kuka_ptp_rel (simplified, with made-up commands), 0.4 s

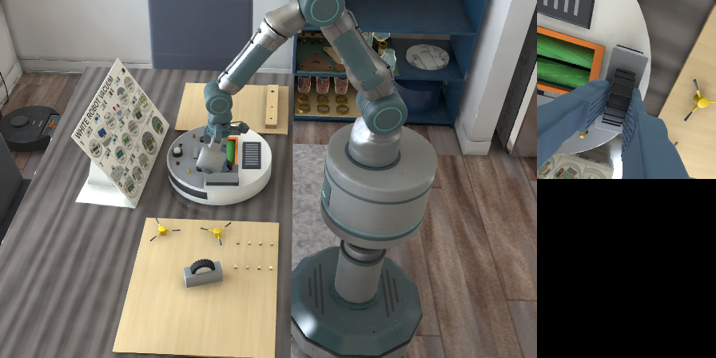R joints -11 26 116 1 39 9, 480 92 890, 0 1 -100, -2 100 1, 19. Torso joints 129. Base. Camera 337 1475 2103, 0 -74 -67, -100 -2 2

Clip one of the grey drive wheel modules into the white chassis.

PTP_REL {A1 0.03, A2 1.82, A3 0.71, A4 0.30, A5 -3.05, A6 -0.32}
GRIP(0.3)
